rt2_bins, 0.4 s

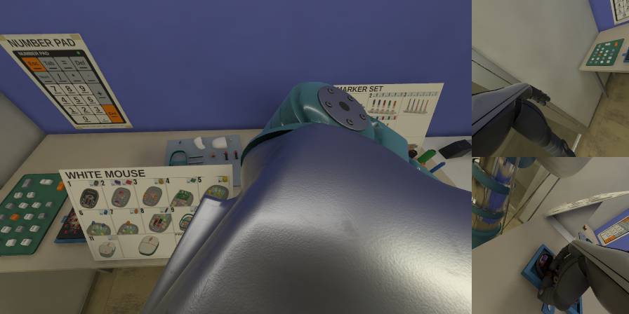R -36 -366 831, 4 -1 -100, 93 38 4, 8, tips 18 30 106, 18 63 108, 6 44 71. L 399 459 1240, 0 0 -100, -100 0 0, 96, tips 15 12 123, 21 -106 124, 4 -106 125. Base. Head -69 51. Camera 66 -71 1455, 23 -59 -78, -93 -36 0

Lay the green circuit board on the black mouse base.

0 143 124 146 127 129 142 232 128 128 128 128 128 128 128 128 129 128 128 128 128 128 128 0 128 128 128 128 128 128 128 128 128 128 128 128 128 128
